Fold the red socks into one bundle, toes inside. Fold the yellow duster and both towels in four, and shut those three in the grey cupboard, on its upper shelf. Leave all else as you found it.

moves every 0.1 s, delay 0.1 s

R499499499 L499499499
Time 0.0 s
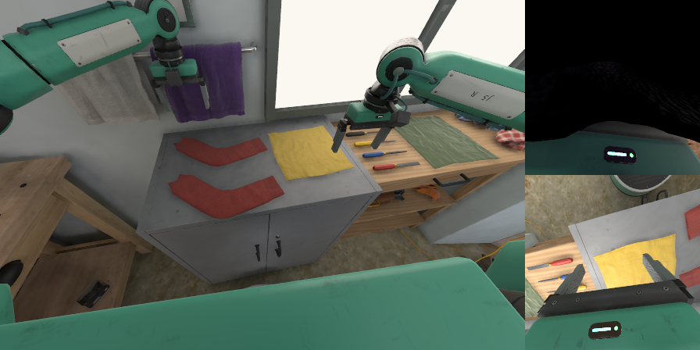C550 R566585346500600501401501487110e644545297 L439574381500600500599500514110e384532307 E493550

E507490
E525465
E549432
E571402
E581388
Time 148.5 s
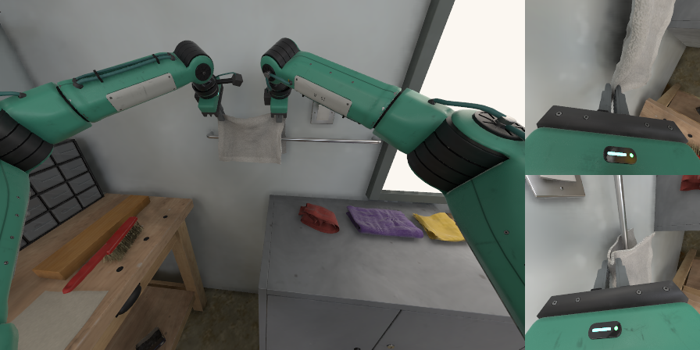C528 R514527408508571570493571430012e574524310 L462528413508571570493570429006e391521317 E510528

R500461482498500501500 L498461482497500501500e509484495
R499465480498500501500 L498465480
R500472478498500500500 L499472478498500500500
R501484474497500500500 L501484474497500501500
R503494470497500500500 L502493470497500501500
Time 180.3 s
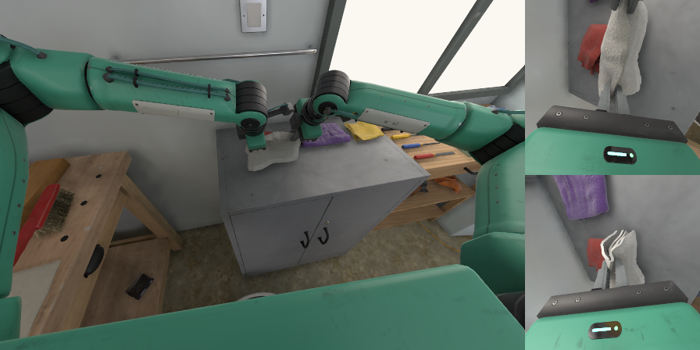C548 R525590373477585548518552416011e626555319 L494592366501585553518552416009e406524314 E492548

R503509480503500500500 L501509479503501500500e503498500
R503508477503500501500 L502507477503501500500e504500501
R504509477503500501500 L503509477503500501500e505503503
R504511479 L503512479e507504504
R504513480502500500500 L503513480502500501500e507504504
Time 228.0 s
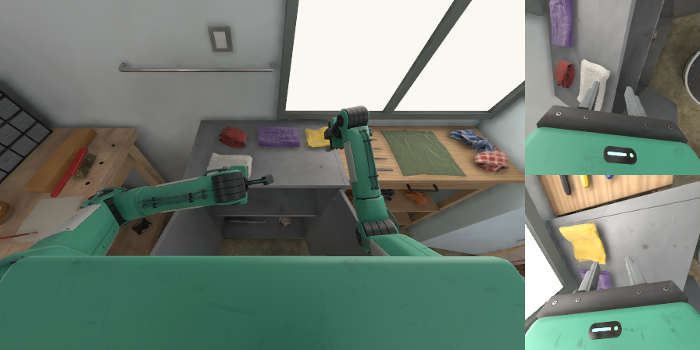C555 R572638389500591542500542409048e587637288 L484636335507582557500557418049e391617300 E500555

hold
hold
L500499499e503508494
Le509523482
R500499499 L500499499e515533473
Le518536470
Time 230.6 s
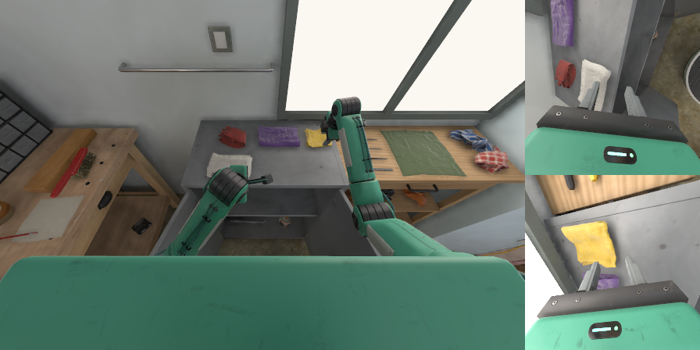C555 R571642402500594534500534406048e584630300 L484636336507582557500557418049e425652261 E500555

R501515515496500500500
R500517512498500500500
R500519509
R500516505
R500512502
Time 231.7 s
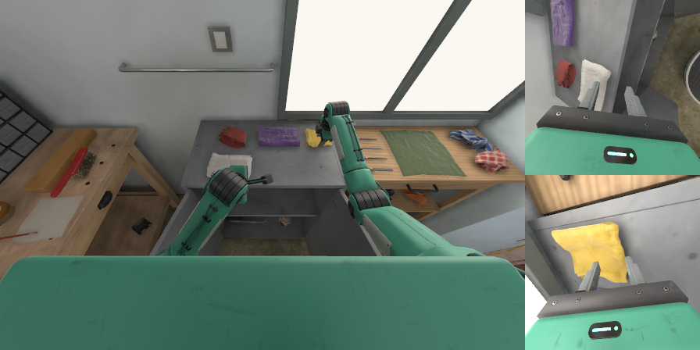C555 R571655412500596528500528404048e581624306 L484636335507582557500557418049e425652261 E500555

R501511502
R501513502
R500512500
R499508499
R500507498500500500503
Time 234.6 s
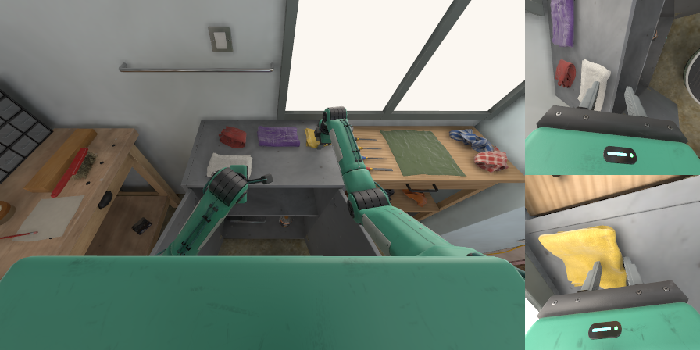C555 R572662414500596527500527404036e581624307 L484636336507582557500557418049e425652261 E500555

R500503506501500500494
R499504506
R499504505501500500494
R499504506
R500504505501500500494
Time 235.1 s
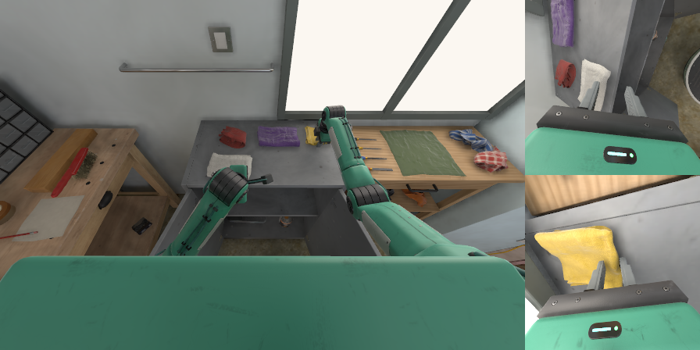C555 R572663417500596527500527404028e580622310 L484636336507582557500557418049e425652262 E500555

R500504504
R500503502501500500494
hold
R500503500502500500494
hold
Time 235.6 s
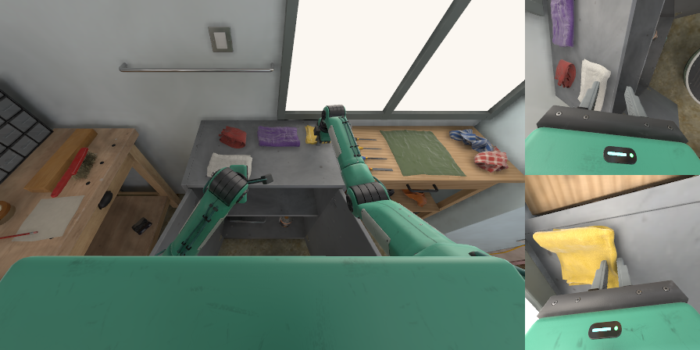C555 R572663418500596527500527404012e579621310 L484636336507582557500557418049e425652261 E500555

R500502500501500500496
hold
R499502500500500499497
R499500500500500499513
R499496498498500500500
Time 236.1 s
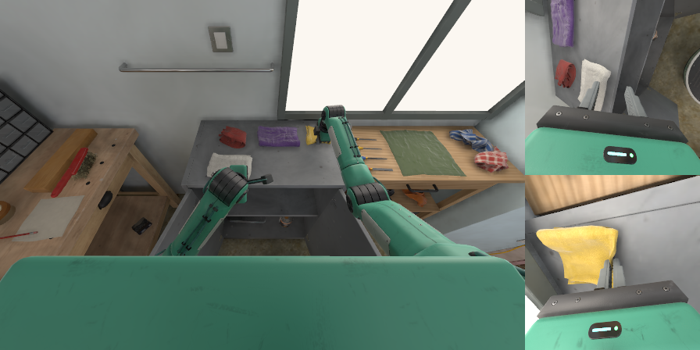C555 R572663418500596528500528404004e579621310 L484636336507582557500557418049e425652261 E500555

R500491499495500500536
R500489501492500500500
R499490503490500500540
R500497503489500500537
R500503502490500500500
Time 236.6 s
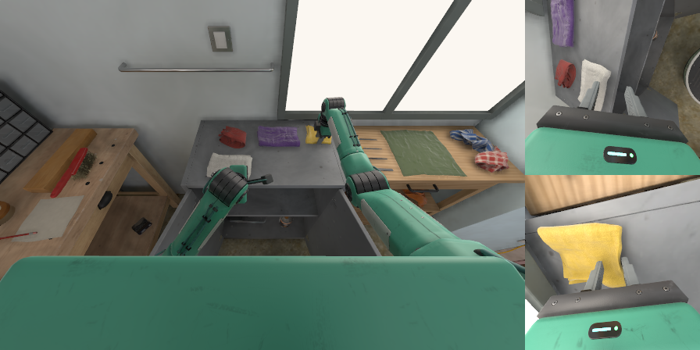C555 R572660419500599515500515401046e577614316 L484636335507582557500557418049e425652261 E500555

R500506500494500500500
R500506498
R500506497
R500504498
hold
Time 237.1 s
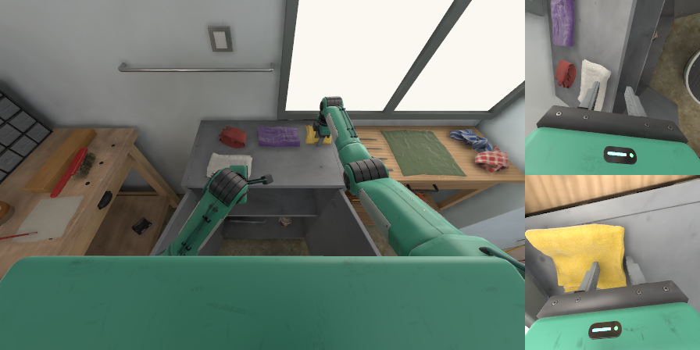C555 R572664419500600508500508400050e574606321 L484636335507582557500557418049e425652260 E500555

hold
R500501499500500500493
hold
hold
R500501498500500500493
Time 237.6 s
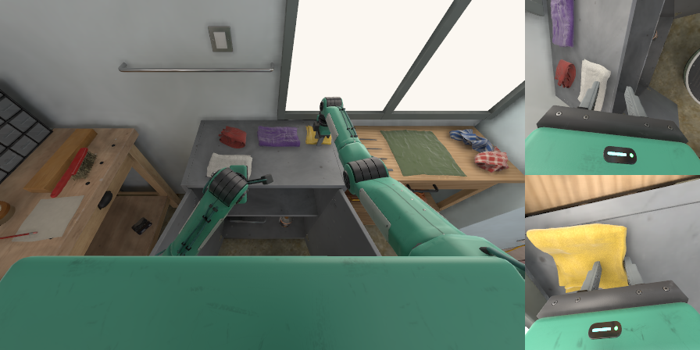C555 R572664419500600508500508400044e574606322 L484636336507582557500557418049e425652261 E500555

hold
R500501497500500500497
hold
hold
R500501498499500500495
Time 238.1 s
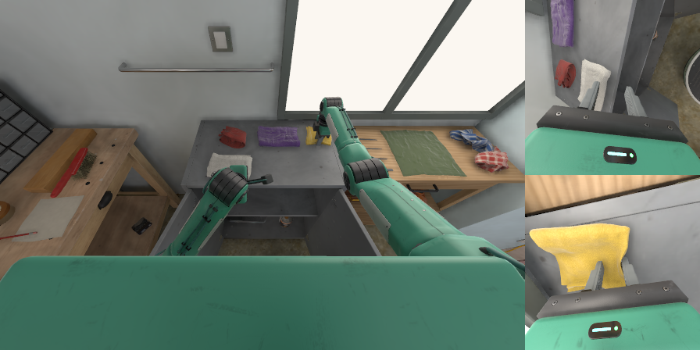C555 R572664419500600508501508400034e575607321 L484636335507582557500557418049e425652261 E500555

hold
R500501497
R500501497500500500493
hold
R500502497499500500497
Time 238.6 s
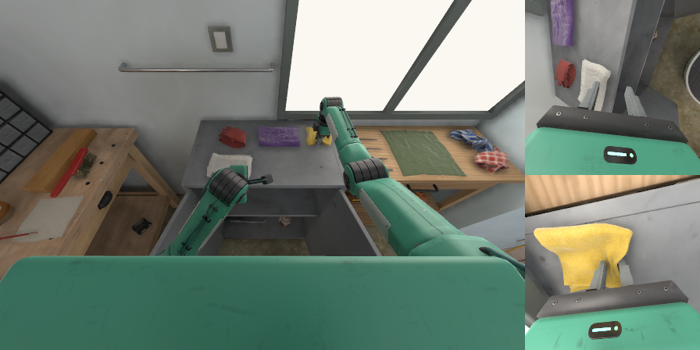C555 R572664419500600508501508400023e575606321 L484636335507582557500557418049e425652261 E500555

R500502497499500500493
hold
R500502497500500500497
hold
hold
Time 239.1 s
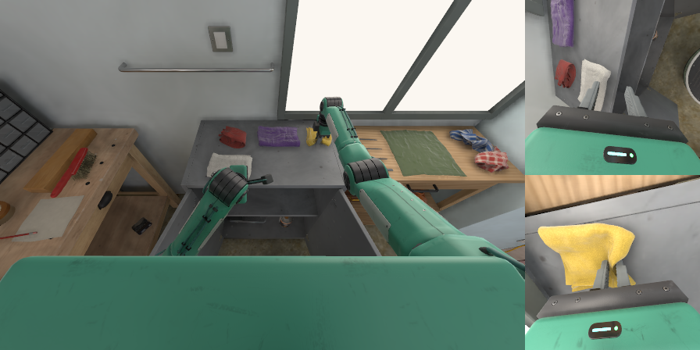C555 R572664419500600508501508400014e575607321 L484636336507582557500557418049e425652261 E500555

R500502497499500500495
hold
hold
R500503497499500500497
hold
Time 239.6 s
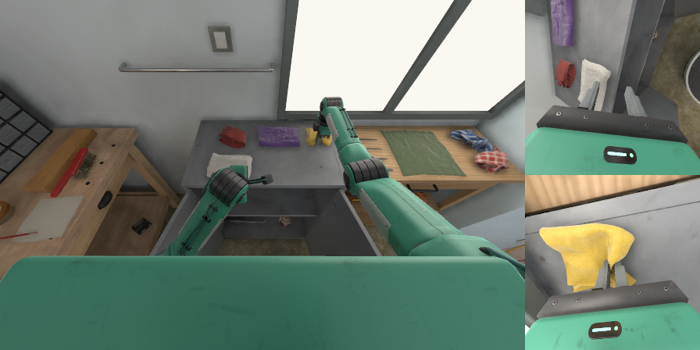C555 R572663419500600508501508400006e575607321 L484636336507582557500557418049e425652261 E500555

R500503496499500499497
hold
hold
R500503497500500500504
hold
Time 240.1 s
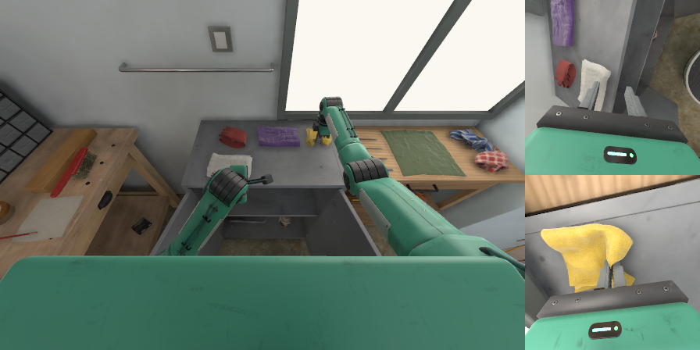C555 R572663419500600508501508400005e575606321 L484636336507582557500557418049e425652261 E500555

hold
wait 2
R500493495501500500500
R500482493504500500500
R500470491509500500500
R499462487511500501500e510526479
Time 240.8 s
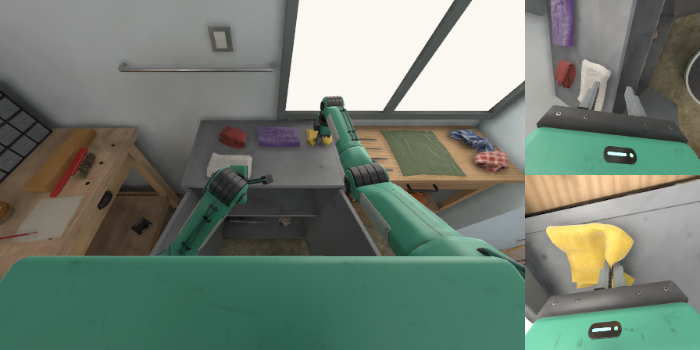C555 R572660418500599511501511401005e577611318 L484636335507582557500557418049e425652260 E500555

R498457483513500501500
R497457482515500500500
R496463479515500500500
R496472475514500500500
R495482471511500500500
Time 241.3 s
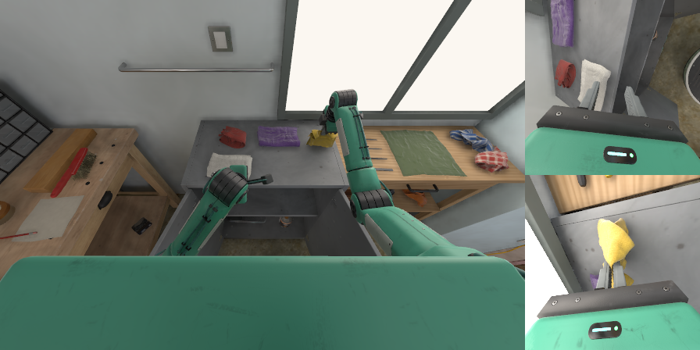C555 R571639409500593536500536407005e583625305 L484636335507582557500557418049e425652261 E500555

R493490467507500500500
R490495463505500500500e500521473
R487496460504500500500e498521471
R484497458504500500500e498519470
R484497457504500500500e499518469
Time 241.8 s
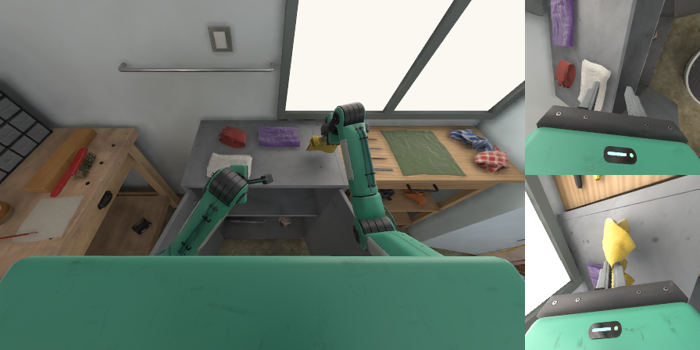C555 R567634391500587549500549413005e585638288 L484636336507582557500557418049e425652261 E500555

R484498457504500500500e498517468
R484498458504500500500e498515469
R485498460503500500500e498513471
R485499460502499500500e498512472
R485500460501500500500
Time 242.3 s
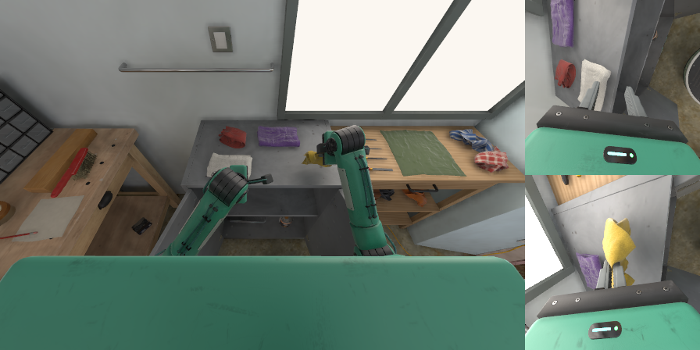C555 R559633369501583555500555417005e585647271 L484636336507582557500557418049e425652261 E500555

R485501459501500500500
R485501460502500500500
R485502461
R486502463501500500500e495507471
R487502467501500500500
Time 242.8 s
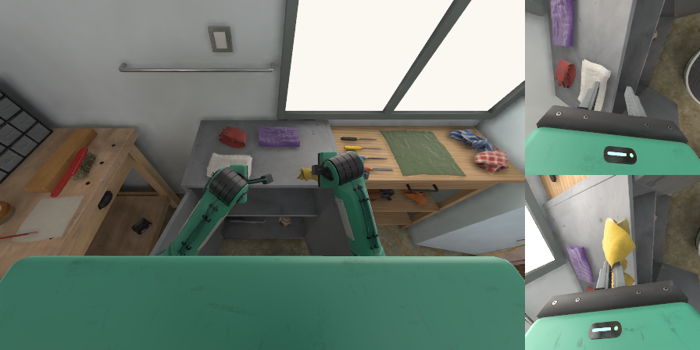C555 R551634347500582558500558418005e585651255 L484636336507582557500557418049e425652261 E500555

R490502475501500500500
R493502483
R496501490
hold
hold
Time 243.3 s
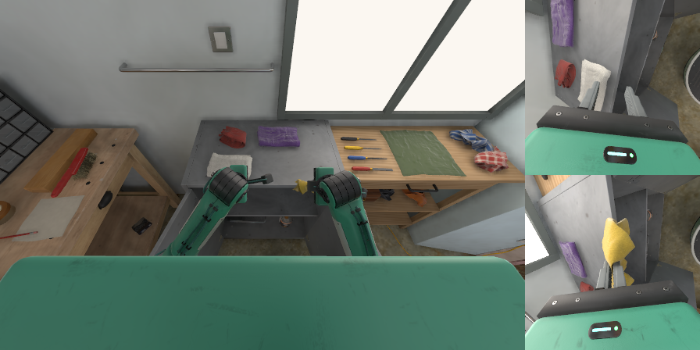C555 R546635335500581559500559419005e583653245 L484636336507582557500557418049e425652261 E500555

hold
hold
hold
hold
hold
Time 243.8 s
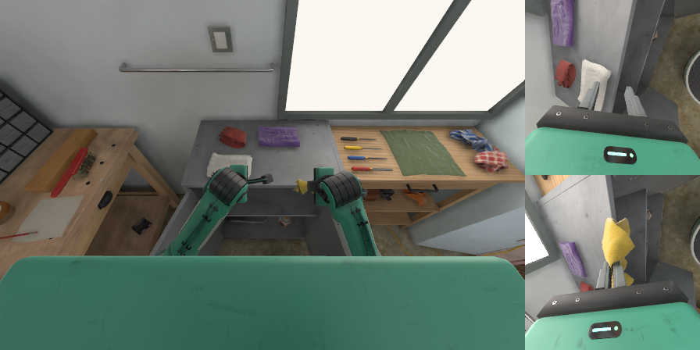C555 R546635335500581559500559419005e583653245 L484636336507582557500557418049e425652261 E500555

hold
R500499499501500500500
hold
hold
hold
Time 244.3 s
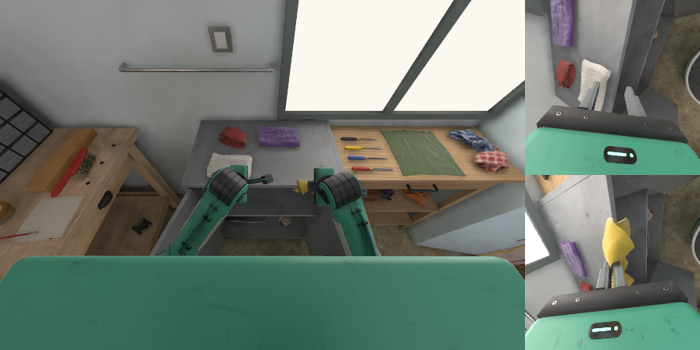C555 R547635335500581559500559419005e584653245 L484636336507582557500557418049e425652261 E500555

hold
hold
R499508492499500500500
R499516485498500500500
R500519484497500500500
R500520487e502500477
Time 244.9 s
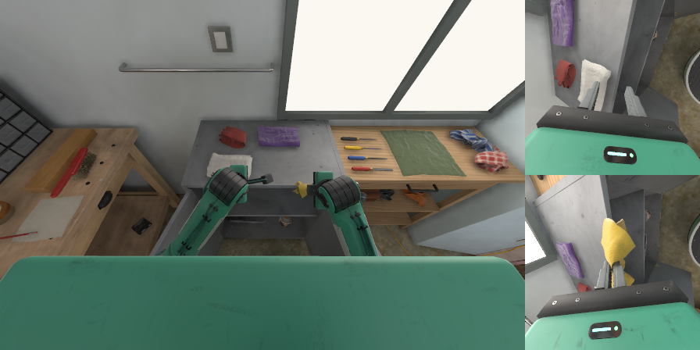C555 R546639332500582558500558418005e585653240 L484636336507582557500557418049e425652261 E500555

R499522489498500500500
R499521491498500500500
R500513495
hold
hold
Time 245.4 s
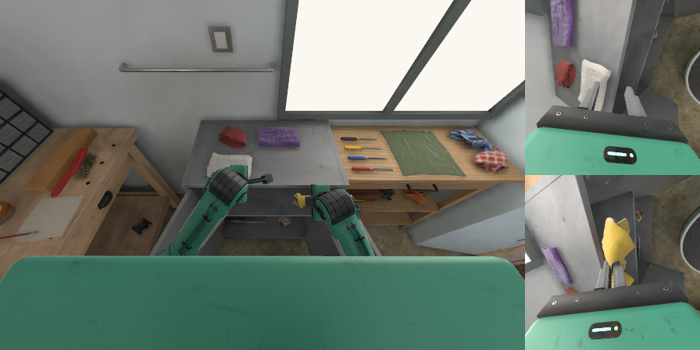C555 R547649328500584555500555416005e587653230 L484636336507582557500557418049e425652261 E500555

hold
hold
R499501499 L500501499
R499504499e499505500 L500505499e501505500
R500508499e499510500 L499508499e501510500
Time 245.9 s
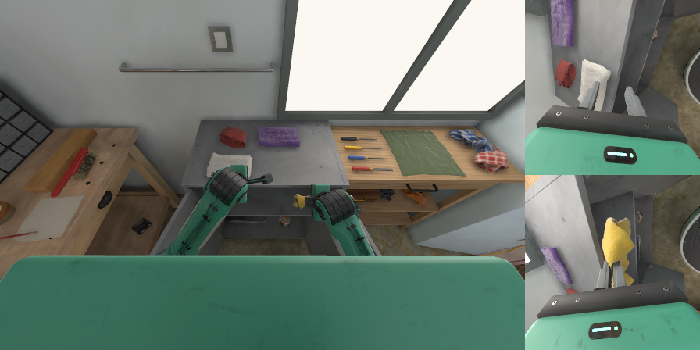C555 R546649328500584555500555416005e587653230 L484636336507582557500557418049e425652261 E500555

R500511499e500513501 L499511499e501513501
R500514499e500516501 L500514499e501515501
R500517499e500519501 L500518499e500519501
R500521499e500521500 L500521499e500521500
R500524499e501521498 L500523499e499521499
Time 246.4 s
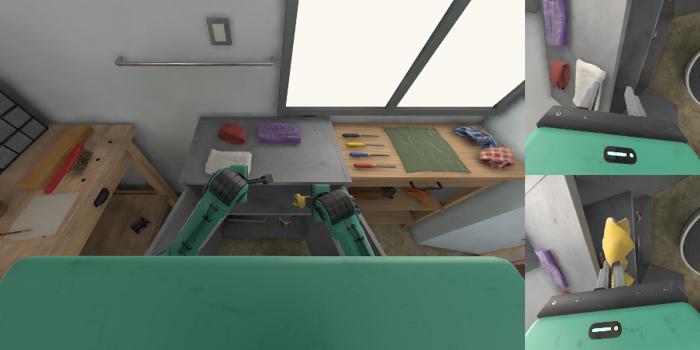C555 R547649328500584555500555416005e586653230 L484636336507582557500557418049e425652261 E500555

R500525499e501520497 L499524499e498521498
R499522499e501520498 L499523499e498521498
R499519499e500520500 L500520499e500520500
R500519499e500520501 L500519499e501520501
R500519499e500520501 L500519499e500520501
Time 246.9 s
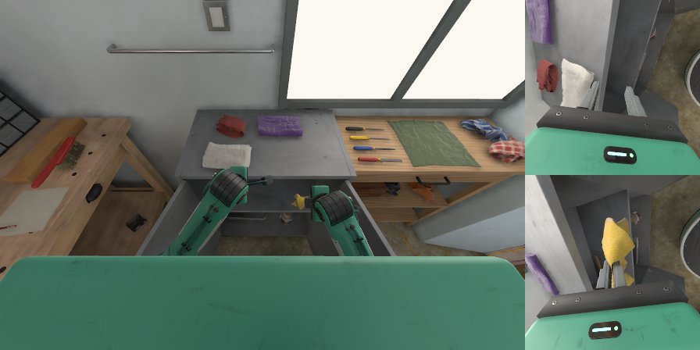C555 R547651328500584555500555416005e587653229 L484638336507582557500557418049e424652260 E500555

R500520499e500521500 L500520499e500520500
R499518499e500520501 L500519499e501520501
R499519499e500520501 L499520499e500520500
R500519500e500520501 L499519499e500520501
R500519500e500521501 L500518499e501520502
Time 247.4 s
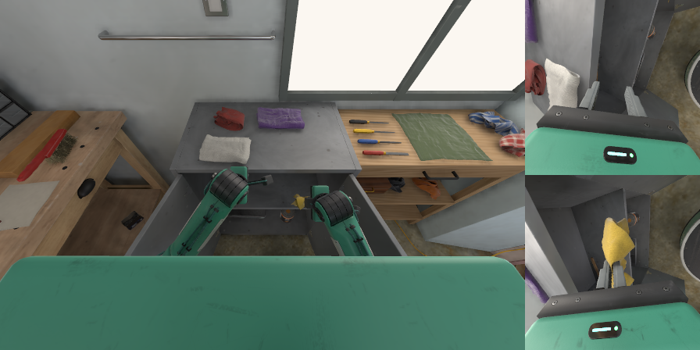C555 R546651328500584555500555416005e587653229 L484638336507582557500557418049e424652260 E500555

R500520499e500521500 L500519499e501520501
R500520499e500521500 L500520499e500521500
R500519499e500521501 L499519499e500520501
R499518499e500521501 L500519499e501520502
R499520499e500520500 L500520499e500520500
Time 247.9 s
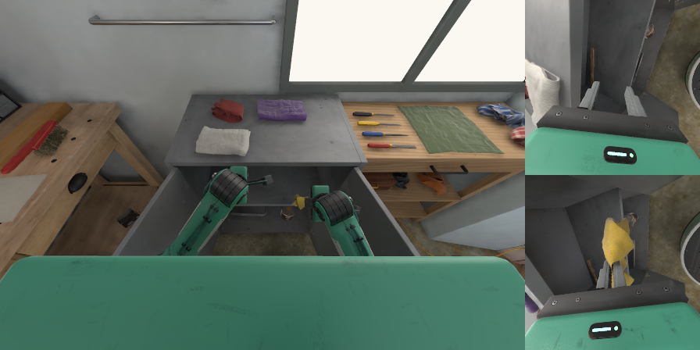C555 R547651328500584555500555416005e587653229 L484637336507582557500557418049e424652260 E500555

R500520499e500520500 L500520499e500520500
R500519499e500520500 L499519499e501520501
R500518499e500521501 L500519499e501520501
R500520500e500521500 L500520499e500520500
R500520500e500521500 L500520499e500520501
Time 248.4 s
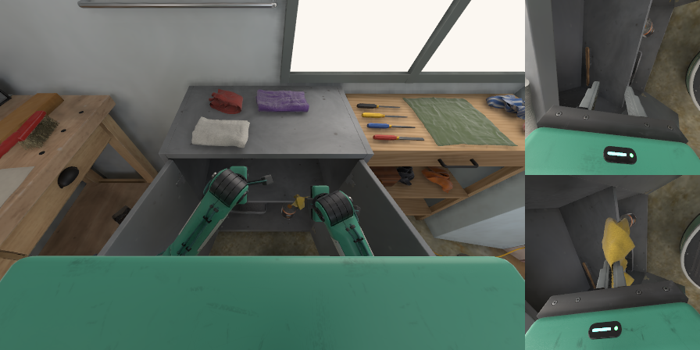C555 R547651328500584555500555416005e587653229 L484637336507582557500557418049e424652260 E500555

R499520499e500521500 L499520499e500520501
R499518499e500521501 L499519499e501521501
R500519499e500521501 L500519499e501521501
R500520499e500521500 L500520499e501521501
R500521499e500521499 L500521500e500521500
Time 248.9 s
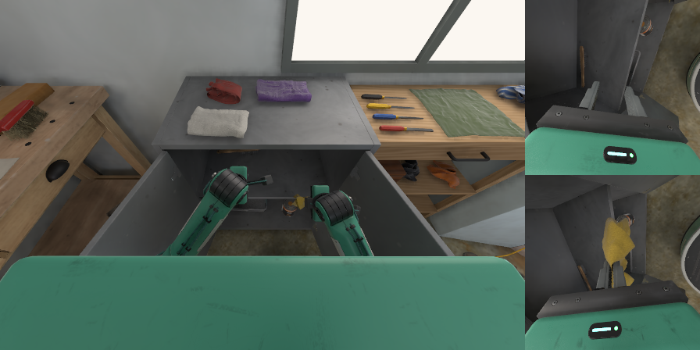C555 R546651328500584555500555416005e587653229 L484637336507582557500557418049e424652260 E500555

R500520500e500521500 L500520500e501520501
R500520500e500521501 L500520499e500521501
R500519499e500521501 L500519499e500521501
R500520499e500521500 L499520499e500521500
R499520499e500521500 L499520499e501521500
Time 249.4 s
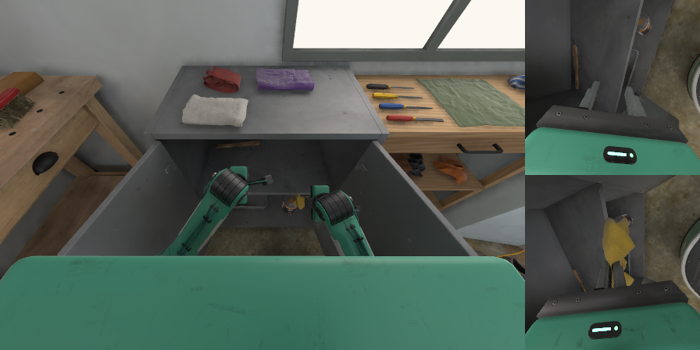C555 R547651328500584555500555416005e587654229 L484637336507582557500557418049e424653260 E500555

R499520500e500521500 L500520499e500521500
R500519500e500521501 L500520499e501520501
R500517499e500521502 L500517500e502520503
R500514499e499521504 L500514500e503520505
R500510499e499516503 L500510499e502515504
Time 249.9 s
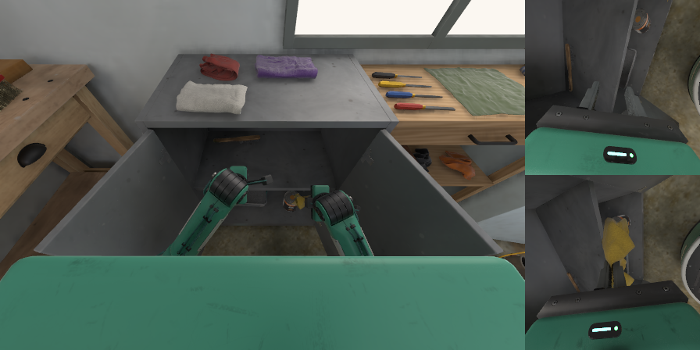C555 R547650328500584555500555416005e587653229 L484637336507582557500557418049e425652261 E500555

R500506500e499509501 L500506499e501508501
R500503500e500503500 L500503499e500503500
hold
hold
hold
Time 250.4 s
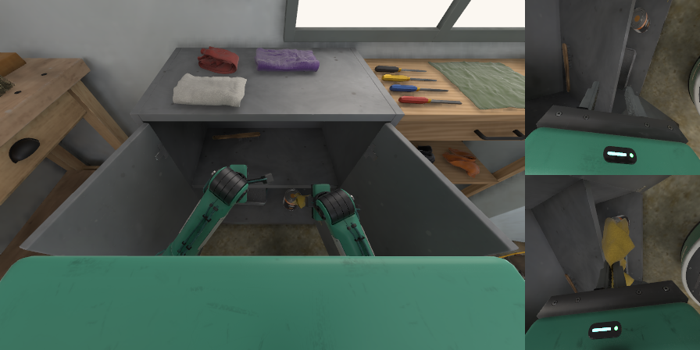C555 R547649328500584555500555416005e586653230 L484635336507582557500557418049e425652262 E500555

E500497
E500482
E500461
E500447
E500454
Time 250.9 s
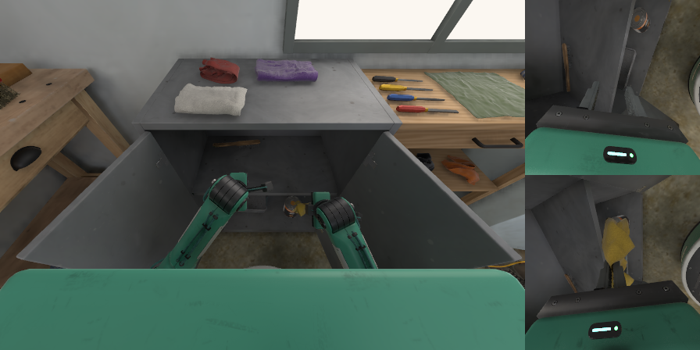C551 R547650327500584555500555416005e587654229 L484637335507582557500557418049e425653261 E500551

hold
hold
hold
hold
hold
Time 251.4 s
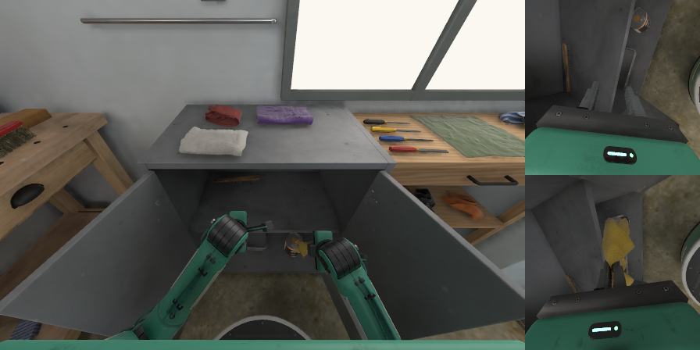C542 R547654325500584555500555416005e587657228 L484640333507582557500557418049e425656259 E500542

hold
R499499500501500500500
R499500505504500500500
R500501511508500500500
R500502519512500501500
R499501526515500501500
R499500531515500500500
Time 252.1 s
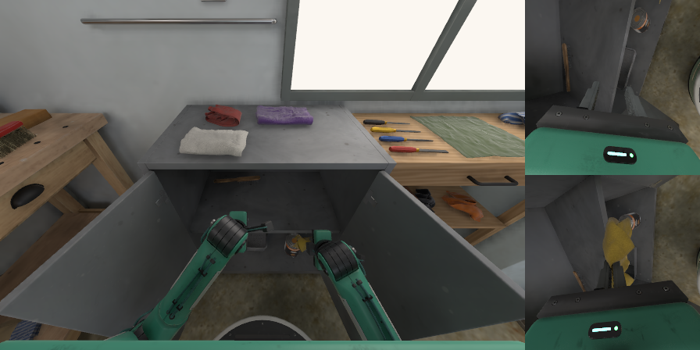C542 R547654332500576565500565424005e588657226 L484640333507582557500557418049e425656259 E500542

R499500534513500500500
R500500539510500500500e496502517
R500499542508500500500e493503525
R500498546507500500500e494502531
R500499549507500500500e494501534
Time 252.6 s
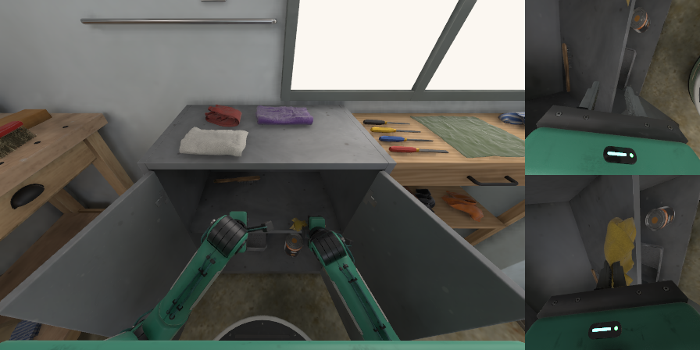C542 R546654353500562579500579438005e588657232 L484640333507582557500557418049e425656259 E500542

R500499550507500500500e494499535
R499499549506500500500e493498536
R499499548504500500500e493496537
R500500547e492494538
R500500545e493492539
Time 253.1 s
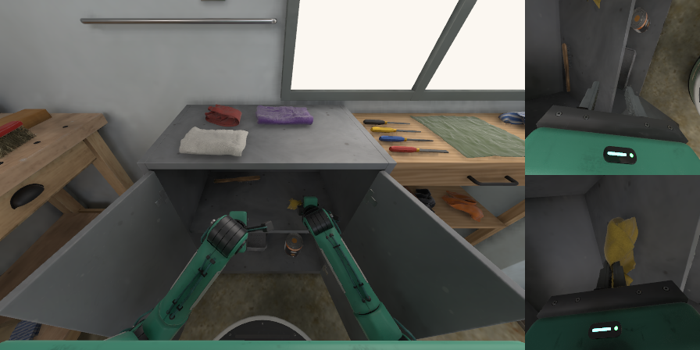C542 R546655380500554584500584446005e584656252 L484640333507582557500557418049e425656259 E500542

R500500544e493490540
R499500544499499500500e492489540
R499500545498499500500e490486540
R500500545
R500500544499500500500
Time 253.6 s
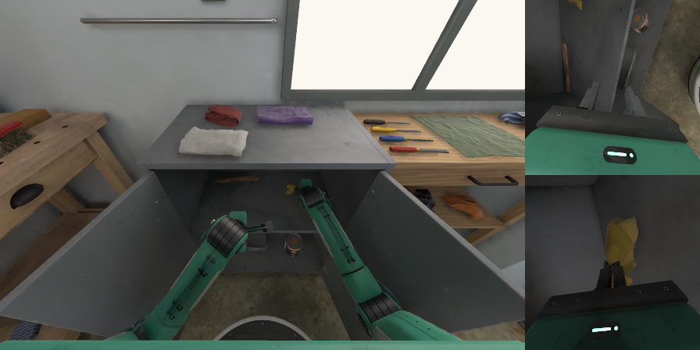C542 R546655405500555583500583445005e580651273 L484640333507582557500557418049e425656259 E500542

R500500540499500500500
R500499536499500500500
R500499527499500500500
R500499519
R500499510
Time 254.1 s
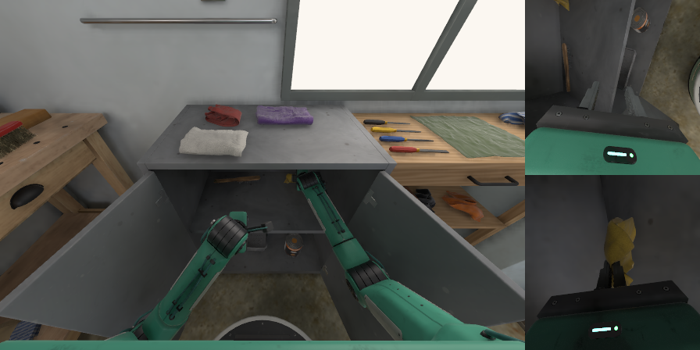C542 R546656424499557582500582443005e575641290 L484640333507582557500557418049e425656258 E500542

hold
hold
hold
hold
hold
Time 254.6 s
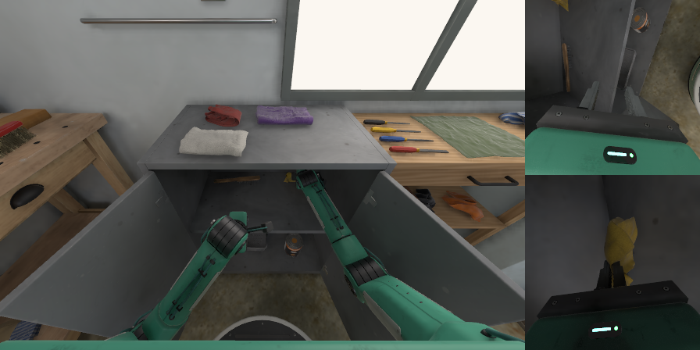C542 R546656426499557582500582443005e574640293 L484640333507582557500557418049e425656258 E500542

R500500499
R500508498497500500500
R500516497495500500500
R500518495495500500500
R500517491495500500500
R500515486495500500500
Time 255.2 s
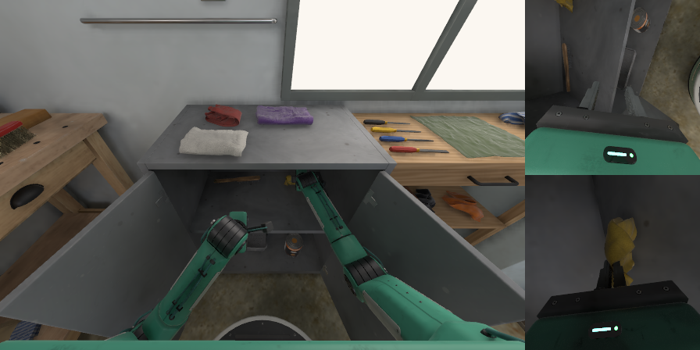C542 R546663424500563578500578437005e574640292 L484640333507582557500557418049e425656258 E500542

R500512484495500500500
R500507489
hold
hold
hold
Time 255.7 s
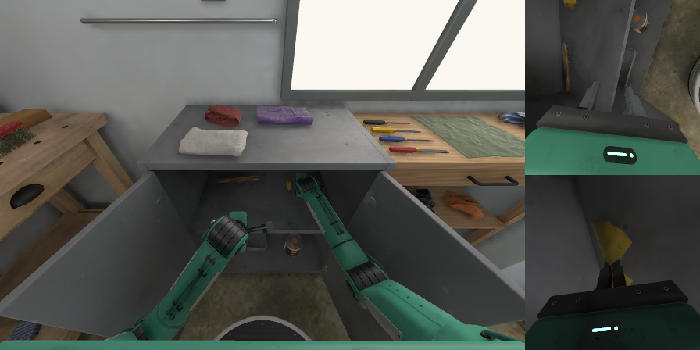C542 R546668419500567574500574433005e575642290 L484640333507582557500557418049e425656258 E500542

hold
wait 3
R499501497
R499505493499500500500
R500509490498500500500
R501510488498500500500
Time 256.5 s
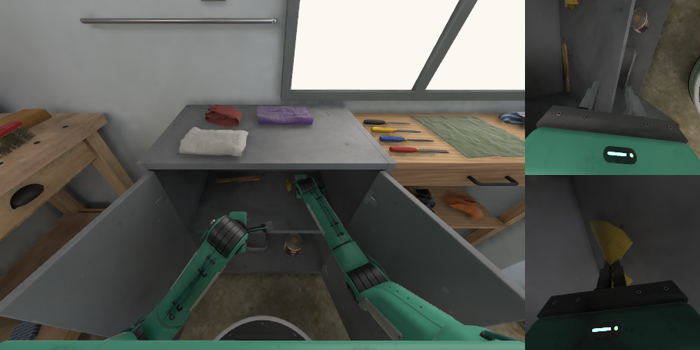C542 R546670417500568573500573432005e575643288 L484640333507582557500557418049e425656258 E500542

R500511488498500500500
R500511490498500500500
R499508493498500500500
R499506495
R499503497499500500500
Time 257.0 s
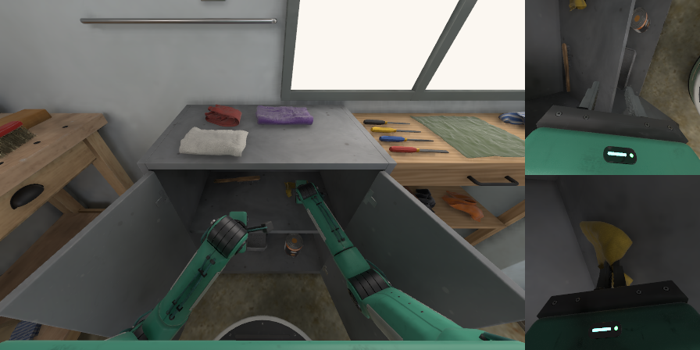C542 R546675413500570571500571430005e576645285 L484640333507582557500557418049e425656258 E500542

hold
hold
R500501497
R500504495
R500505494e497504495
